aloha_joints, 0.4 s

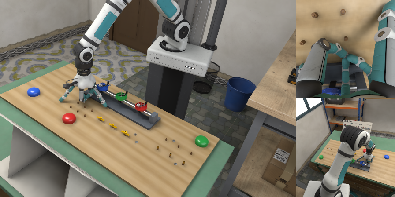R joints 34 37 105 0 38 130, 494 -288 18, 0 0 -100, -96 -28 0, 7, tips 0 -11 131, 103 -33 138, 7 9 132, -8 10 132, -107 -35 135. Torso joints 602. Base. Camera 1396 268 812, -78 -21 -58, -34 93 12
[0.587, 0.647, 1.839, 0.000, 0.658, 2.274, 0.05, 0.000, -0.011, 0.131, 0.103, -0.033, 0.138, 0.007, 0.009, 0.132, -0.008, 0.010, 0.132, -0.107, -0.035, 0.135, 0.602, 0.000, 0.000, 0.000]

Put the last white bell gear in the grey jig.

[0.586, 0.643, 1.839, 0.001, 0.661, 2.274, 0.02, 0.000, -0.009, 0.130, 0.102, -0.033, 0.138, 0.006, 0.008, 0.131, -0.006, 0.009, 0.130, -0.102, -0.032, 0.139, 0.602, 0.000, 0.000, 0.000]
